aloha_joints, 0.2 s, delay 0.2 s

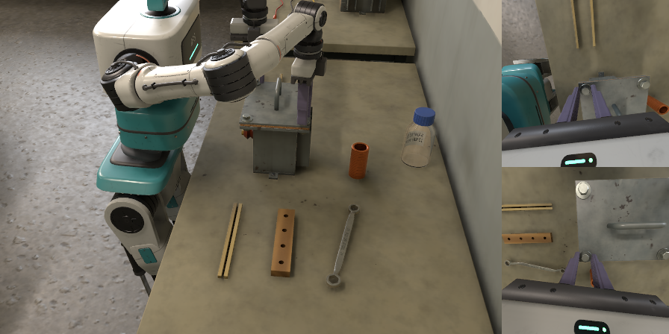R joints 113 28 -96 96 -70 93 -104, 446 -103 1088, 0 0 -100, 16 99 0, 28. L joints 153 23 -126 125 -40 62 163, 298 93 1087, 0 0 -100, 100 6 0, 28. Torso joints 392. Base. Camera 476 -1282 1784, -11 80 -59, 99 14 0
[2.675, 0.394, -2.197, 2.188, -0.695, 1.083, 2.853, 0.22, 1.968, 0.496, -1.673, 1.673, -1.218, 1.622, -1.815, 0.22, 0.392, 0.000, 0.000, 0.000]

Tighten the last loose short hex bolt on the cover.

[2.674, 0.395, -2.198, 2.187, -0.696, 1.083, 2.854, 0.00, 1.968, 0.495, -1.673, 1.672, -1.218, 1.622, -1.816, 0.00, 0.392, 0.000, 0.000, 0.000]
